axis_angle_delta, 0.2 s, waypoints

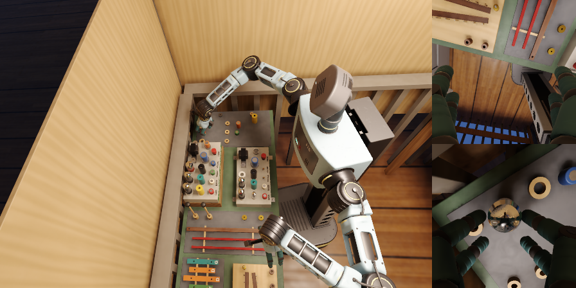R 494 -430 888, 15 -14 -98, -70 -72 0, 39, tips 19 -28 131, 19 27 131, -19 28 131, -19 -27 131. L 340 299 1119, 0 0 -100, 0 -100 0, 112, tips 19 66 131, 19 -66 131, -19 -66 131, -19 66 131. Base. Camera 447 482 2176, 0 -53 -85, -97 19 -12

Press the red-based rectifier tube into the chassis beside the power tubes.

right position: 0.0 0.1 -0.2; rotation: -0.18 -0.91 0.37 0.1; gripper: 3.1; thumb: 0.0 0.4 0.0; index: 0.0 -0.5 0.0; middle: 0.0 -0.4 0.0; ring: 0.0 0.5 0.0
left position: 0.0 0.1 0.0
base: -0.1 0.0 0.0
